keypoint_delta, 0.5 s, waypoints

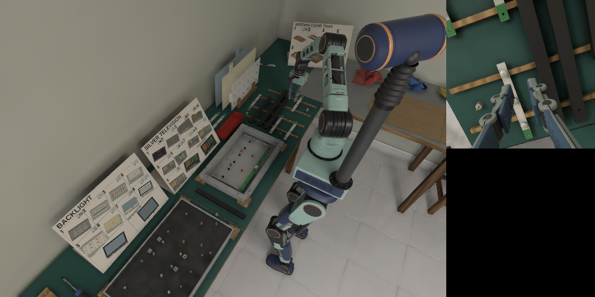R 442 1148 1401, -1 100 1, -82 -1 58, 24. Base. Camera 1226, 0 76 65, 100 0 0

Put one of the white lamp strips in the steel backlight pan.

R500500500 B507464495
